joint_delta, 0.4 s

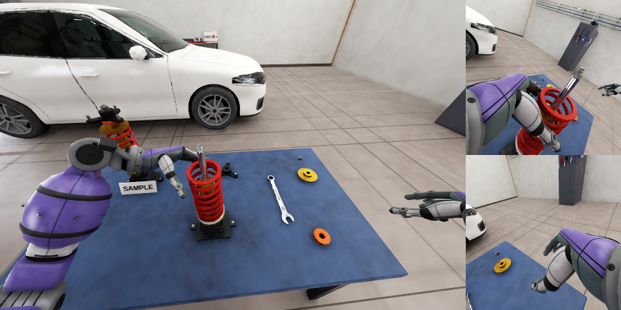R joints 65 101 -56 134 25 -44 136, 469 -359 932, 50 41 -77, 64 -77 0, 39, tips 15 10 124, 15 84 125, 6 43 74, -10 40 66. L joints 39 34 11 120 87 -81 30, 439 157 959, -21 -81 -55, -97 25 1, 96, tips 15 13 123, 22 -104 125, 4 -106 126, -12 -107 122. Torso joints 378. Base. Camera 185 15 1267, 75 14 -65, 18 -98 0

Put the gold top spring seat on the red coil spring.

R506286533355508442373501t500499500i500500500m500500500r500500500 L496537578467522473499500t499501500i500498499m500499500r500500500 B500500500
